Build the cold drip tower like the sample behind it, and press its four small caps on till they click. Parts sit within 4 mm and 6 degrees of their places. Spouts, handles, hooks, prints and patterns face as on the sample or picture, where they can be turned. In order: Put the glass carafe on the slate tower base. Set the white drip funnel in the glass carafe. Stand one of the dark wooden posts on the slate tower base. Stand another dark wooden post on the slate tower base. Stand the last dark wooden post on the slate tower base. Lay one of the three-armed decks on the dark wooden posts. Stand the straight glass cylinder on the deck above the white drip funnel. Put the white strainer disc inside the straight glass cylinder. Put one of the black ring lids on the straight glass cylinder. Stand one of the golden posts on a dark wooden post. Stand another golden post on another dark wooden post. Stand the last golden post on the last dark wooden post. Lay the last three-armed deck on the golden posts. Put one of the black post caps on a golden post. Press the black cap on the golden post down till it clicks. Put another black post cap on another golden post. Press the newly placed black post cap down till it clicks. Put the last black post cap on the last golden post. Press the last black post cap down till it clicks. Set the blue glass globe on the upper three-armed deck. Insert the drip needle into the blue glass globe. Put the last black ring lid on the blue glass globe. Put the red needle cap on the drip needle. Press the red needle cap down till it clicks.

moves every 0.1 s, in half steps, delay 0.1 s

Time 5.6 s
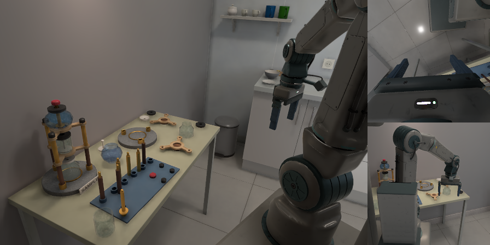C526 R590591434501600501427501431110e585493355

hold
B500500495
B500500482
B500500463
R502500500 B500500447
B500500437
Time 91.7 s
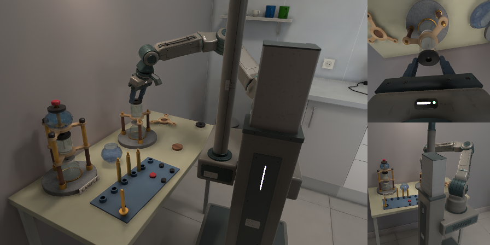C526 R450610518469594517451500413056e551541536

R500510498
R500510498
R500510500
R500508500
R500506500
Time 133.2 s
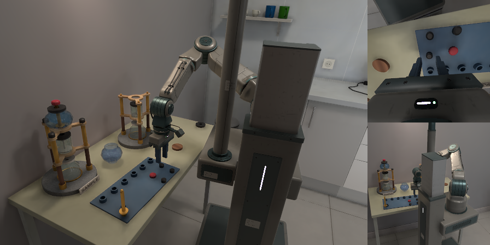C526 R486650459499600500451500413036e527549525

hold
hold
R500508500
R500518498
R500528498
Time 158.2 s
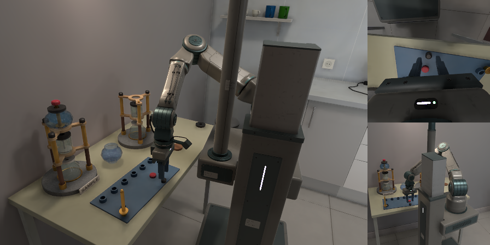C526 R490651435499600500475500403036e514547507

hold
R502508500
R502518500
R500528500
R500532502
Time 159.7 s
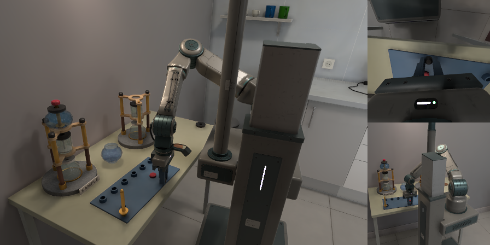C526 R490658435499600500475500403019e511551506

R500486504e507496510
R497468510
R489446527
R482430547
R477418563e563460551
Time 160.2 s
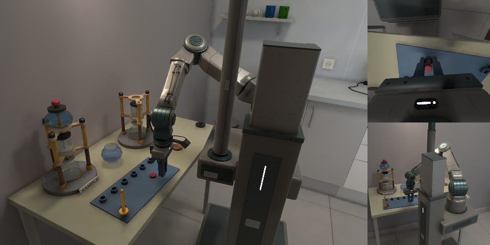C526 R488647441499600500475500403019e518544511

R472416569e565466551
R470418573e564468545
R470418573e562472539
R468420574
R464422576
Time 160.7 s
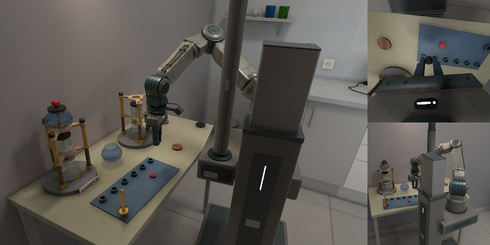C526 R480625461499600500475500403019e535536522

R462424576500500500500
R462426578e535494522
R460430578e525500519
R456434580e517500513
R452438582e508502506
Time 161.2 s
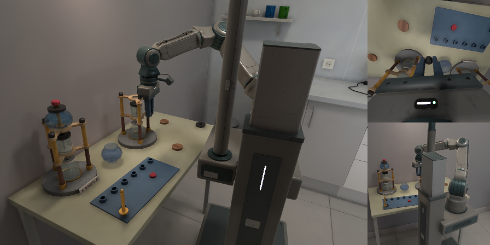C526 R469605482499600500475500403019e544534528

R450446582
R450468576
R455488562
R470506538
R485514515
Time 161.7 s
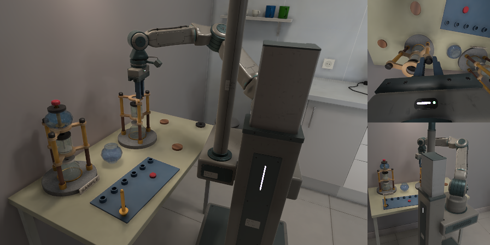C526 R458598500500600500475500403019e541537528

R496512504
hold
hold
hold
hold
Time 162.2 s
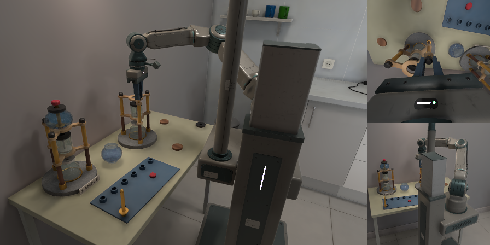C526 R457600500499600501474500403019e541538528

R500502500
R502504500e500508506
R502508498
R500510500
R500510500
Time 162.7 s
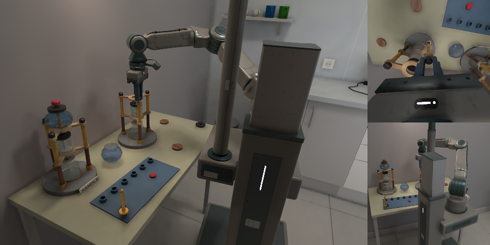C526 R457601500499600501474500403019e541539529

R500512500
R500516500
R500522500
R500514500
R500514500
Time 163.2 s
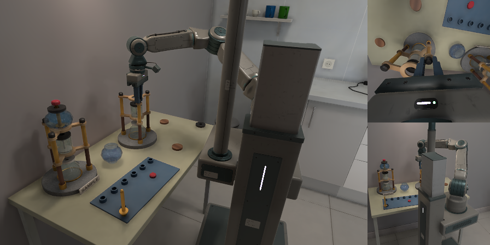C526 R457604500499600501474500403019e540540529

hold
hold
hold
R500504502
R500498502
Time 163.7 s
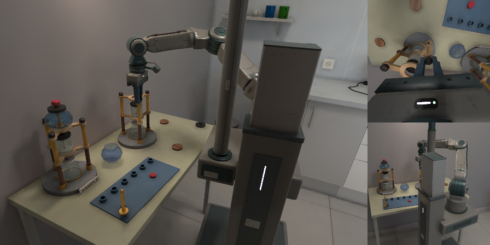C526 R457604500499600501474500403019e540540529

hold
R502498500500500500515
hold
hold
hold
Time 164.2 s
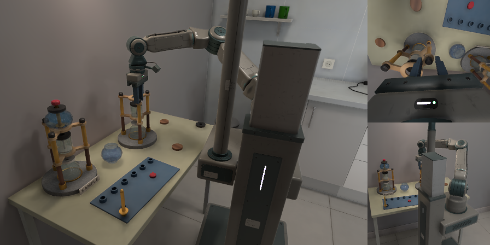C526 R457603500499600500474500403034e541539529

R500498500
R500486500
R500476498
R500474498
R500480500e502498500
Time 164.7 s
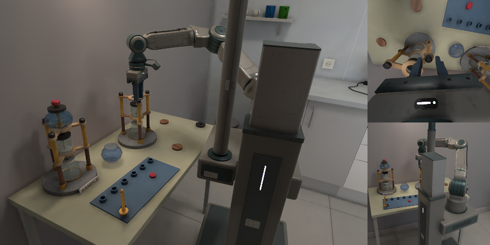C526 R457600500499600500474500403034e541538528

R500488500
R502496500
hold
hold
R500500500500500500466
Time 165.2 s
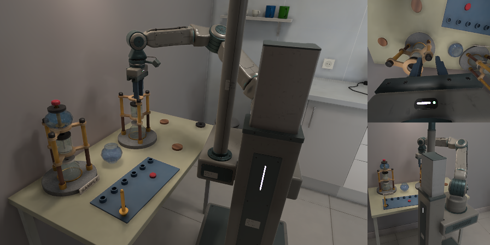C526 R457598500499600500474500403034e541538528

hold
hold
hold
hold
hold
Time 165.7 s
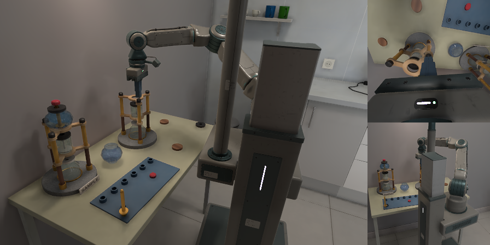C526 R457598500499600500474500403000e541538528

hold
R500506500
R500514500
R500522500
R502524500
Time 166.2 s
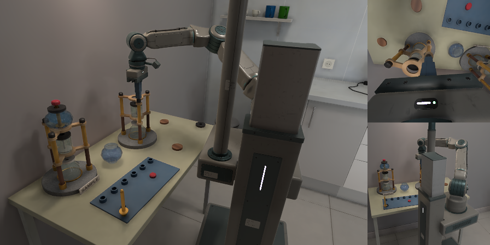C526 R457600500499600500475500403000e541538528

R502528500
R502538502
R502540502
R502540502
hold
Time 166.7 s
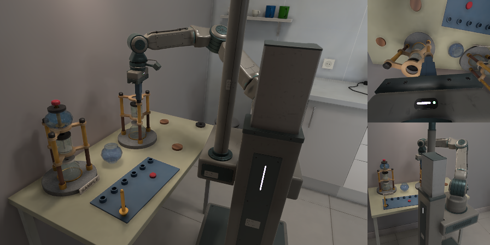C526 R457601500498600501475500403000e541538528

R500534504
R500516504e498512506
R500494504e500504502
R500486502
R500482500
